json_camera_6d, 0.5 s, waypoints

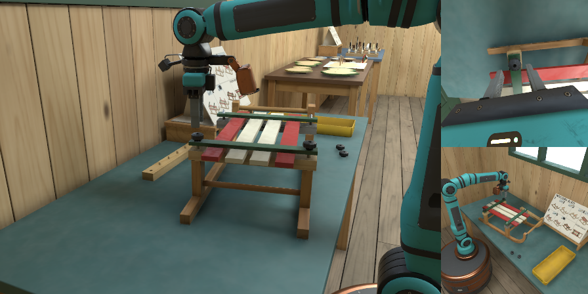R -58 -69 961, 0 95 33, 11 -32 94, 47. Camera 482, 0 -95 -33
{"arm": {"position": [-0.058, -0.069, 0.961], "rotation": [-0.994, -0.035, 0.102, 0.107, -0.324, 0.940], "gripper": 0.047}}

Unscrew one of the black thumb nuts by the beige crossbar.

{"arm": {"position": [-0.058, -0.033, 0.973], "rotation": [-0.994, -0.036, 0.101, 0.108, -0.324, 0.940], "gripper": 0.047}}
